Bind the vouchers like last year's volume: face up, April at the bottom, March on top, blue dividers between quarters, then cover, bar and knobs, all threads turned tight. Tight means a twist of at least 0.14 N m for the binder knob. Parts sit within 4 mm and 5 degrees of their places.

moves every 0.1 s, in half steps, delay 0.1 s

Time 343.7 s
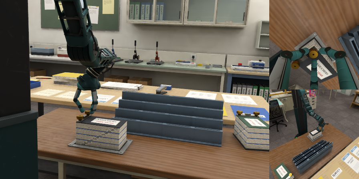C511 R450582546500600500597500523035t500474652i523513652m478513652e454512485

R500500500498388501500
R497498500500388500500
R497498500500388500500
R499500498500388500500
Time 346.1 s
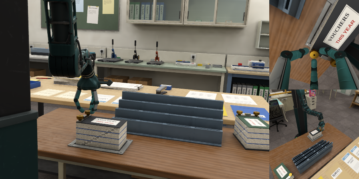C511 R450582546500600500470500405035t500474652i523513652m478513652e445522463

R500504500
R500504500t500504500i496498500
Rt500504500i496498500m504498500
R500502500t500504500i496498500m499500500
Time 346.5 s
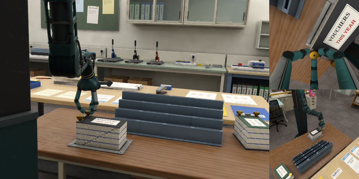C511 R450582546500600500470500405028t500478652i519511652m481511652e445522463

Rt500504500i496498500
Rt500504500i500500499
R500500500t500500501i499499500m501500500
R500500500500526500500t500504498i493496497m507496497
R499500498497566500500t500506496i489494495m511494495
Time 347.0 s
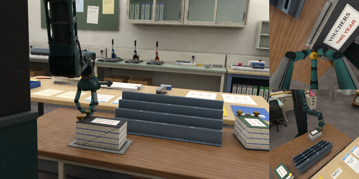C511 R450582546500600500470500405025t500482653i518510652m480512652e445522463

R497500500499594498500t500508496i489494495m511494495
R498500501500606497500t500510496i488493494m511493495
R500498503502610499500t500511495i487492493m513492494
R500498503500612500500t500512494i485491492m515491493
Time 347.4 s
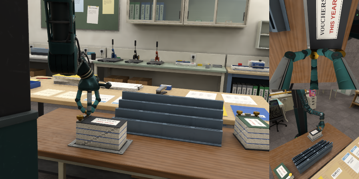C511 R450583546500600499421499439021t500482652i515509652m482510652e442520470

R500498503499612498500t500514493i483490490m516490491
R500498503499612498500t500515493i481489489m518489490
R500498503499612498500
R501498504500612500500t500515492
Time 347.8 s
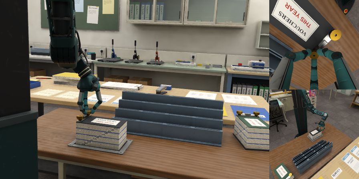C511 R450583546500600500401500517020t500482652i515509652m483510651e440513484

R503498503500612500500
R503498503498612501500
R503498503498612501500
R503498503498614501500
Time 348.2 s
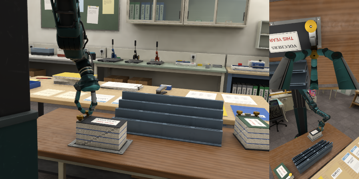C511 R449583546501600500445500583020t500482652i516509652m483510651e442501499

R503498503500614500500
R504496502500612500500i481488489m517490491
R503498500501612502500i481488489
R501498502501614502500i481487488m516490491
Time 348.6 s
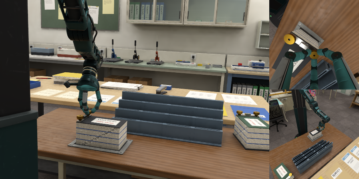C511 R450583546501600499524501597020t500482652i516509652m484509651e449496505

R501498502501614502500i481487488m515491491
R503498500501614502500i480487488m516490491
R504498499503614500500t500514493i481487488
R503500497503614500500i481487488
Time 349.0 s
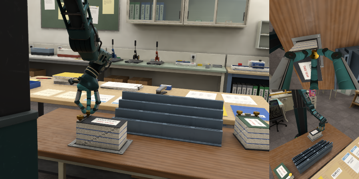C511 R449583546501600498587500549020t500483651i516509652m483510652e454506493

R500500500503614500500i481487488m515491491
R501500502503616500500i480486488m513492492
R502500499503616500500i481486487m515491491
R500500497503614500500i482486488
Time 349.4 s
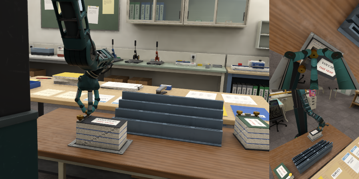C511 R450582546501600498595498469020t500482652i515509652m484509651e453516478

R502500499503612500500i482486488
R500500497502608499500t500517492i482486488m514491492
R497500497502592499500i484487489m516490491
R497500500504554499500t501516492i485487490m515490492
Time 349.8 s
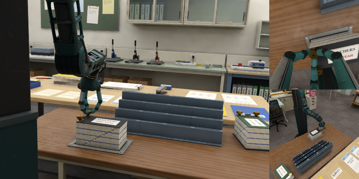C511 R450582546500600498543498410019t500481652i514508651m484509651e448521466

Ri484486490m515490492
Rt501516492i483485489m514490492
Ri482485488m514490492
R502500499500502500500t500511495i488490493m509494495
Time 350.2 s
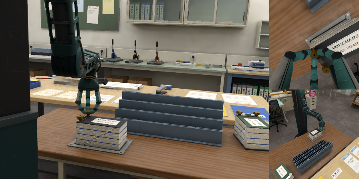C511 R449582546500600499521499402020t500482652i516509652m484509651e447522464

R502500499500506500500t500502499i497497499m502498499
R502500499500508500500t500499500i501500500m499500500
Rt500499500i501501500m499501500
R502500499t500499500i502501500m499501500
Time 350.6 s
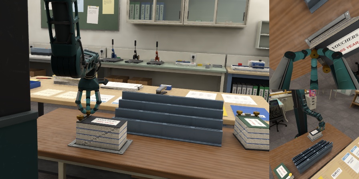C511 R450582546500600499518499402022t500481652i517510652m483510651e447522463

R502498499t500498500i502501500m498501500
R502496499500488500500t500495500i504502500m495503500
R500496500500450500500t500495500i504502500m495503501
R501498502500414500500t500495500m497502501
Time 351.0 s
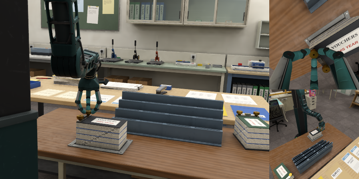C511 R450582546500600499521499402028t500477652i519511652m481511651e447522463

R501498502500398500500t500498500i502501500
R501500502500396503500
R500500503500396503500t500501500
R500500503500396503500
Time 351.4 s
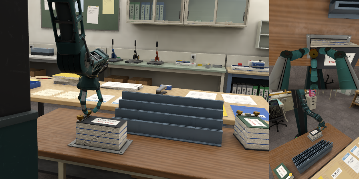C511 R450582546501600499578499438036t500473652i522513652m478513652e451519471

R501498502498396501500m499500500
R500498500498398501500
R498498501500396500500
R500500500500396500500
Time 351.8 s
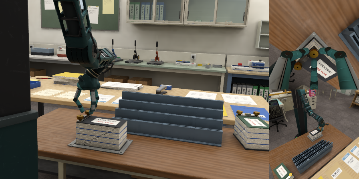C511 R450582546500600499600500510035t500474652i523513652m477513652e454512484

R501500502498396501500
R498498501498410501500
R498498501498448501500
hold
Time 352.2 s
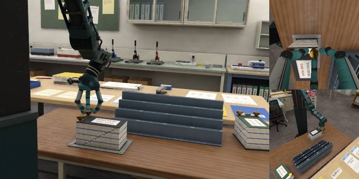C511 R450582546500600500567500574036t500474652i523513652m477513652e453502498

hold
hold
hold
hold
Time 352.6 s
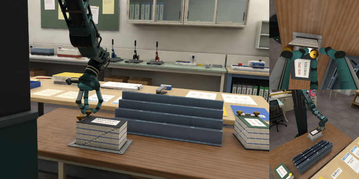C511 R450582546500600499562501579036t500474652i523513652m477513652e452501499

hold
R500502500
hold
R500500500
hold
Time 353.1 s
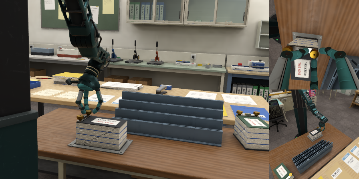C511 R450582546500600499562501579036t500474652i523513652m477513652e452501499

Rt500504500i497498500m503498500
R500502500t500505500i496498500m504498500
R500504500t500505500i496498500
Rt500505500i496498500m504498500
R500502500t500505500i496498500m504498500
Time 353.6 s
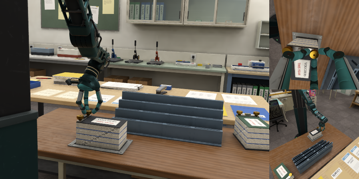C511 R450582546500600499562501579028t500478652i520511652m480511652e453501500

Rt500500499i496498500m504498500
Rt500499500i498499500m504498500
Rt500506497i494497497m505497497
R500500500500512500500t500513495i487493493m512493493
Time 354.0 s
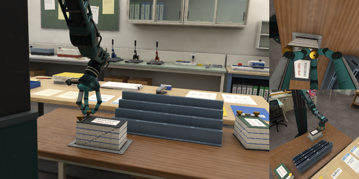C511 R450583546500600499562501579023t500479653i517510653m483510653e453500500

R500500500500550500500t500518492i480488488m519489488
R501500502502584499500t500517492
R502500499502600499500m520488488
R502500496500604500500i483490489m520488488
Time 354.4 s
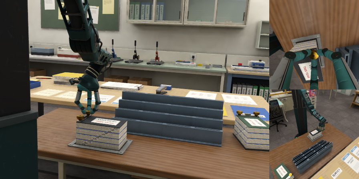C511 R450583547501600499589500547020t500482652i515508652m483510652e454505494

R500500497500604500500i483490490m519488489
R501500502502604499500i481488488m517489489
R501500502502604499500m516490490
R499500498500604500500
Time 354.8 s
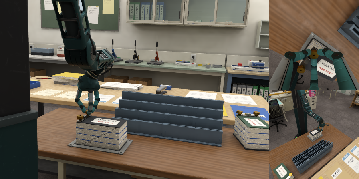C511 R450583546500600499596499473019t500482652i516509652m485509651e453515480

R499500498502602499500i482489490m517489490
R502500499500602497500
R502502499500604497500i481488489m517489490
R499502498502592499500i482488489m519488489
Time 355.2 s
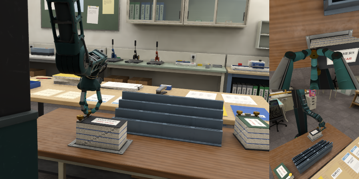C511 R450583546500600498551498414020t500482652i516509652m484509652e449520468

R498500501503554497500
R500500500502518499500
hold
Ri480487488m517489489
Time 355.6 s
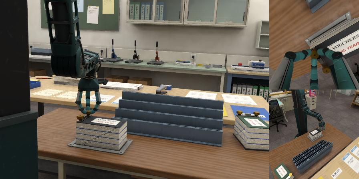C511 R449583546500600500521500402019t500483652i517510652m485509652e447522464

Ri481487488m517489489
Rt500514494i482489490m516490491
R502500499499504498500t500506497i492495496m507495496
R502500499499508498500t500499500i500500501m500500501
Ri501500500m499501500
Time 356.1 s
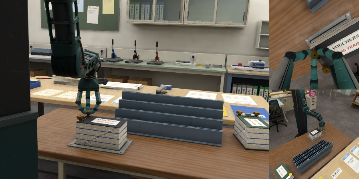C511 R449583546500600499520499402020t500482652i517510652m485509652e447522464

Rt500499500i501501500m499501500
R502500499t500499499i502501499m498501499
R502498499t500497499i503502499m497502499
R502496499500472500500t500494500i504502500m495503500
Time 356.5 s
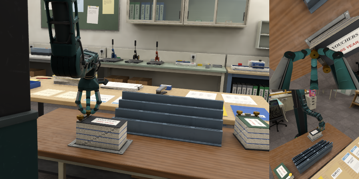C511 R450583546500600499518499402025t500480652i519511652m483510652e447522464

R502496499498432501500t500493500
R500498500500406503500t500496501m497502501
R500500503500398503500t500499500
R500500503501396502500
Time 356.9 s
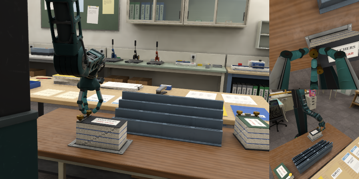C511 R450582546500600499556499417035t500473652i522513652m478513652e449521467

R501500502501396502500t500501500
R501500502500396503500
R501498502498398501500
R500498500498398501500
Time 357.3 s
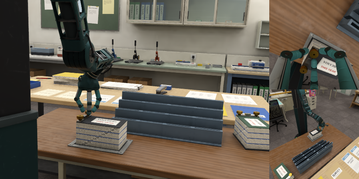C511 R450582546500600500598500479035t500474652i522513652m478513652e453515479

R498500501498396501500
R500500503498396501500
R500498500500398500500
R499498498500424500500
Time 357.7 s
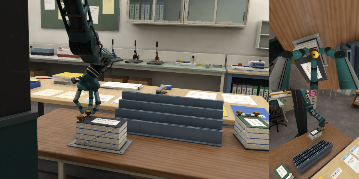C511 R450582546500600499585500553035t500474652i522513652m478513652e454506494

R497498500498464501500
hold
hold
R503500500
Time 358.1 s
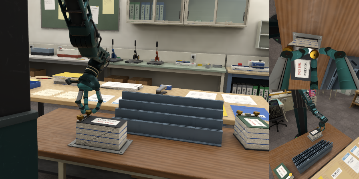C511 R449582546499600499561501579035t500474652i522513652m478513652e452501499

R501502502t500505500i496498500m504498500
R501504502
R500504500t500505500i496498500m504498500
Rt500505500i496498500m504498500
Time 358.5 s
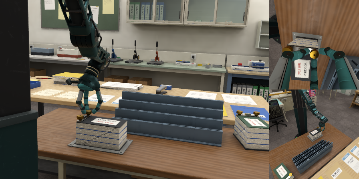C511 R450582546500600499562501579029t500477652i520512652m480512652e453500500

Rt500505500i496498500m504498500
Rt500502500i496498500m504498500
Ri498499499m501499499
R500502500500506500500t500507496i491495495m509495495
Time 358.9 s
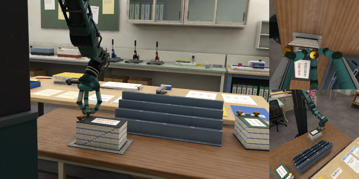C511 R450582546500600499562501579023t500480653i517510653m483510653e453500500

R500502500502542499500t500514494i484491491m516491491
R501500502502580499500t500517492i480488488m520488488
R502500499500598500500
R503500497500602500500
